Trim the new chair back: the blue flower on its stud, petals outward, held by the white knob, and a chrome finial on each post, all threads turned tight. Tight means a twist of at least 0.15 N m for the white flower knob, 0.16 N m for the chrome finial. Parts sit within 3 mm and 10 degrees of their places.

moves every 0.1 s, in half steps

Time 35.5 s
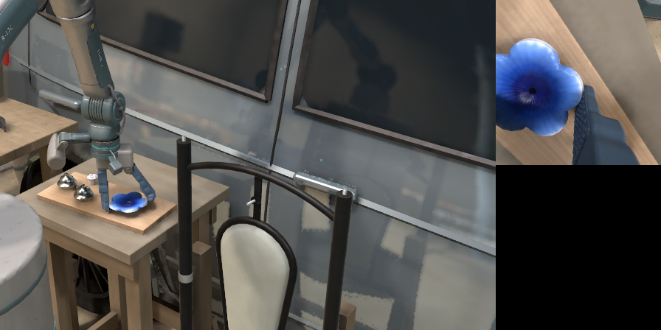C527 R428714609499600499402499481090e415563570

R502502498500500500490
R500500498
hold
hold
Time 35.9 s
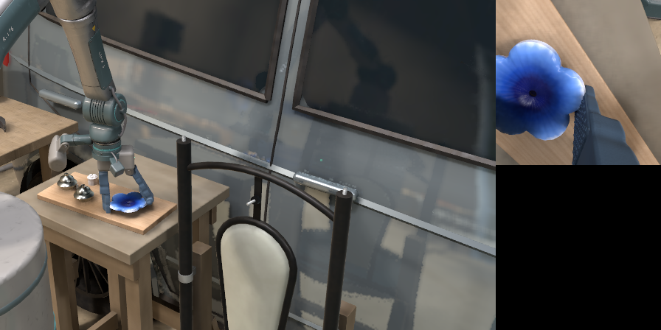C527 R428714609499600499402499481083e415564571

hold
hold
R498498500500500500495
R498496500
R498490498
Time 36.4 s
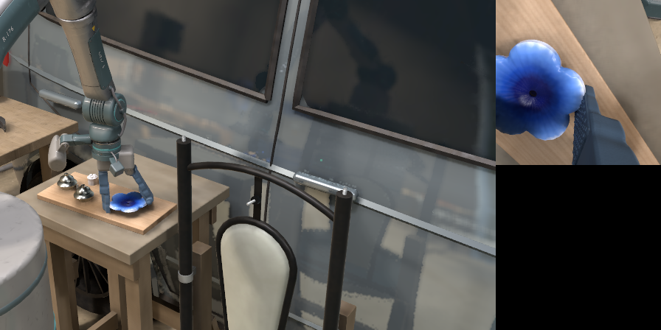C527 R428714609499600499402499481083e415564571

R500482498
R500472498
R498470500
R498480500
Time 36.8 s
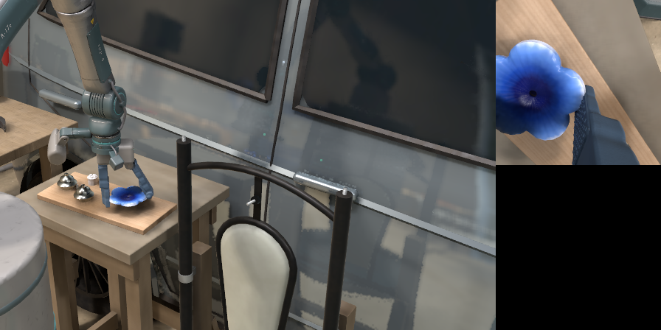C527 R428710609499600499402499481083e414560569

hold
hold
R500492498
R498484498
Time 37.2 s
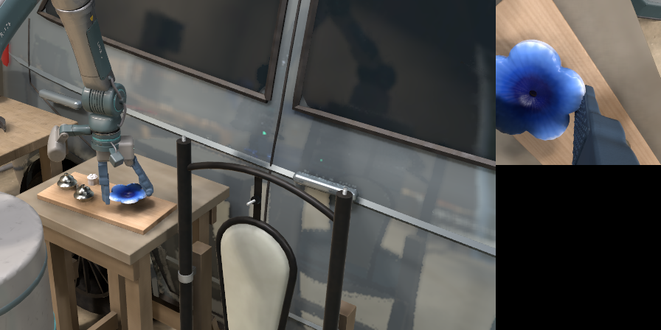C527 R428708609499600499402499481083e414559568

R498480498
R498480498
R500480498
R500480500
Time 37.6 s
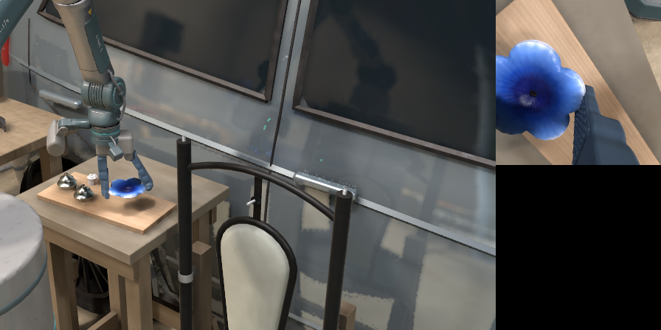C527 R428704609499600499402499481083e414556567

hold
hold
R498498498
hold
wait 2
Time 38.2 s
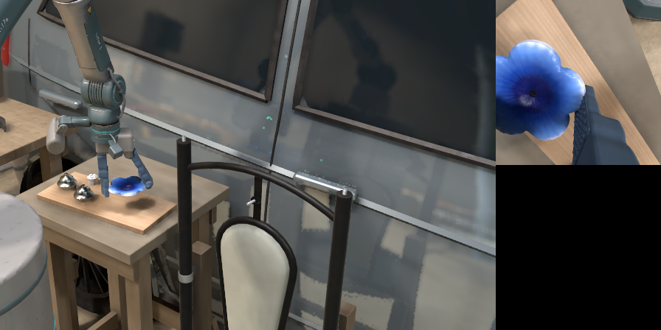C527 R428704609499600499402499481083e413555566

R500484500
R500470500502506500500
R500460498507528505500
R501456494512550512500
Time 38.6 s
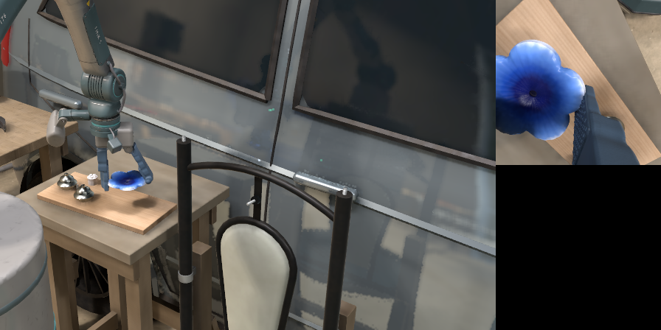C527 R428700609499600501401499486083e414551564

R511446491515570519500
R521440485515582523500
R532444470512588526500
R540452457509588529500
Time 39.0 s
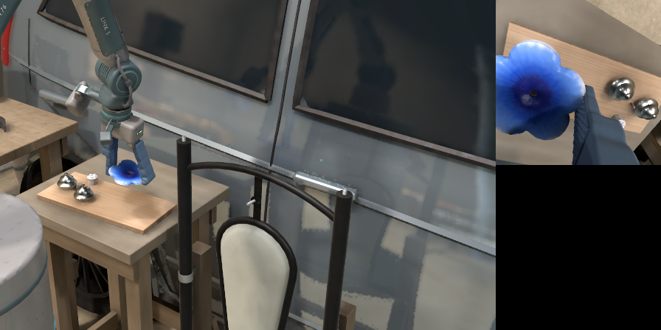C527 R433687605487598517414480546083e420541553

R546460448508586534500
R547466440510582538500
R549470438510580540500
R550472441512578540500
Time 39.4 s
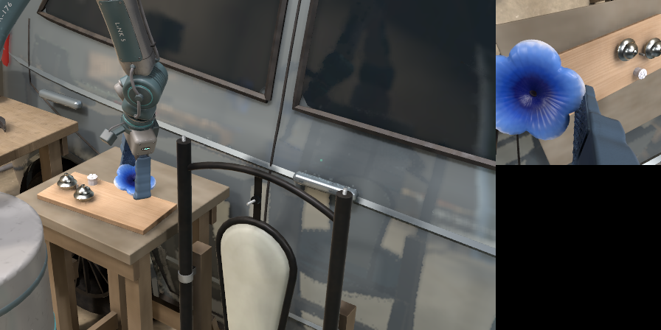C527 R444679593476590536466458584083e432535538

R552474441516574539500
R554474442518572538500
R554476443520570537500
R554480444522570537500
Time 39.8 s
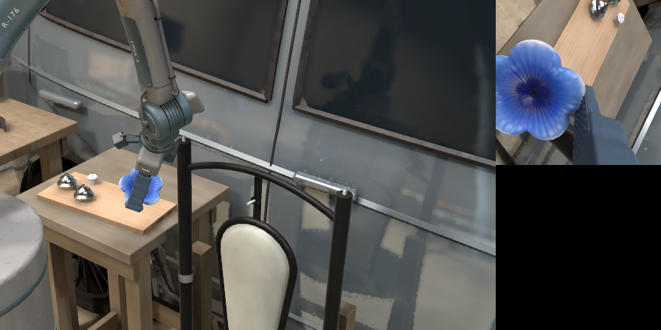C527 R456674580478576561528445579083e445535524

R554484445522568538500
R553488445525566539500
R551496449526566541500
R553502451528564543500
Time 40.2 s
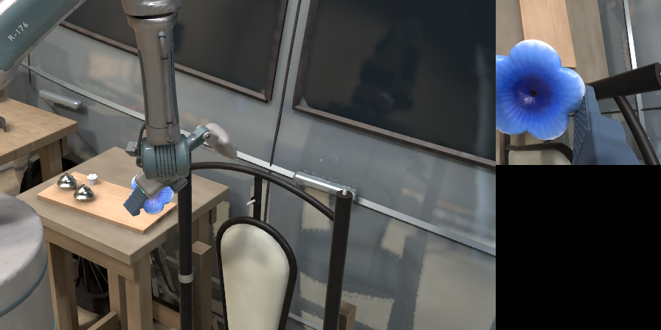C527 R468672568495558581577450541083e458541511

R552504454531562543500
R552506453532560543500
R553508453534558542500
R552510453537558542500
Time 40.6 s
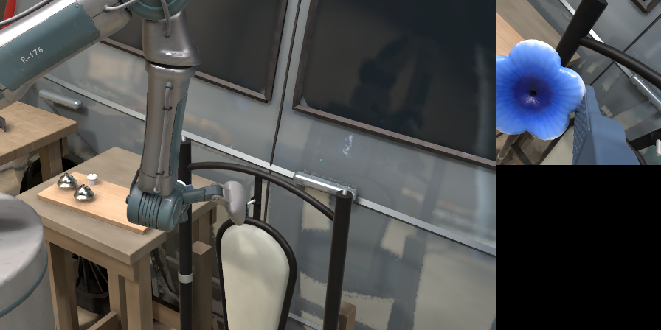C527 R479674559515541590596473497083e471555500

R552510454540556542500
R550510453542552541500
R544510454538544534500
R535508459532536526500
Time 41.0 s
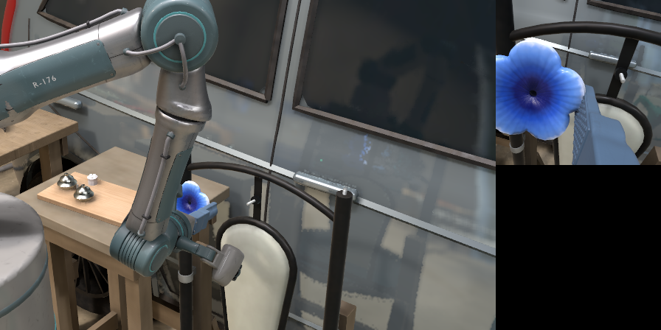C527 R491677548544521587587515453083e480571493

R521506469525528519500
R513504476517518511500
R505500488509508505500
R501498496
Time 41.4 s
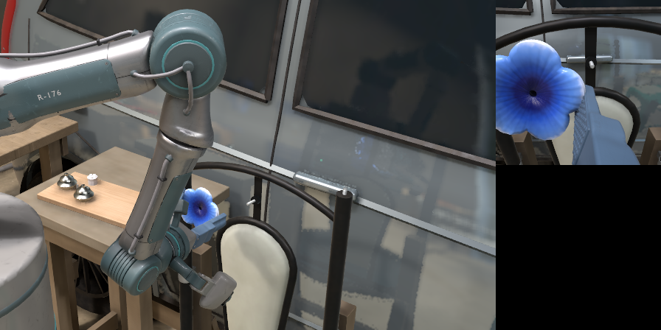C527 R495678543554514583577531444083e483578491

hold
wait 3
R496496499
hold
hold
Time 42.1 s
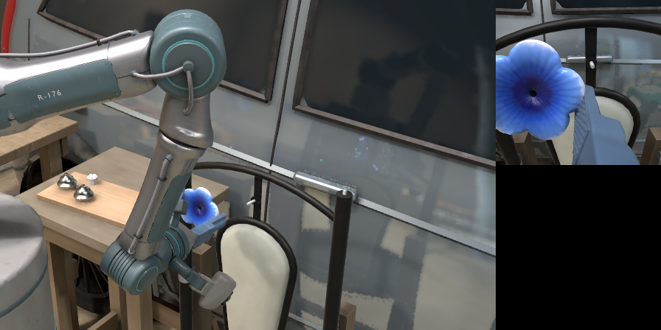C527 R495678543554514583577530444083e483578491

hold
R512498496500502500500
R529498496
R545498494
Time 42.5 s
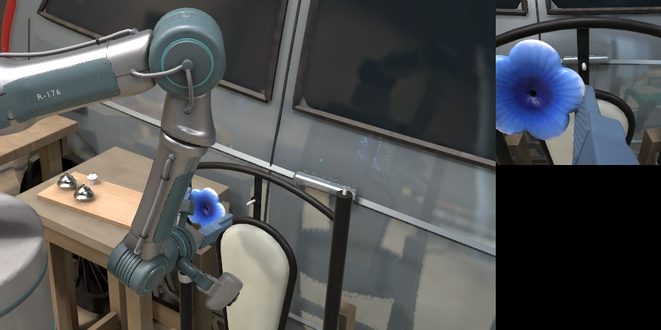C527 R498678543555514582577530444083e482577491

R554498496
R557498498
R554498506
R541500514
